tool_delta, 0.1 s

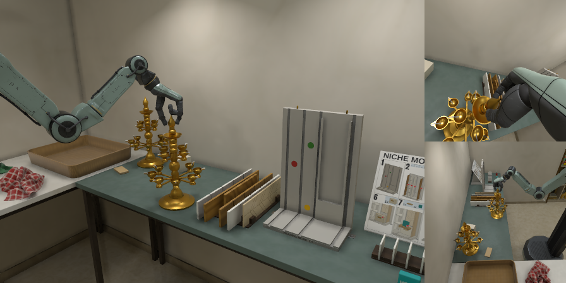R -178 314 1348, 0 100 0, 94 0 33, 18, tips 21 31 148, 20 81 150, 9 54 84, -13 50 74. Base. Camera 1484, -1 29 96, 100 3 0

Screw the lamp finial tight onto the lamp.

R500500500500500500497t484504500i516496500m500500500r500500499
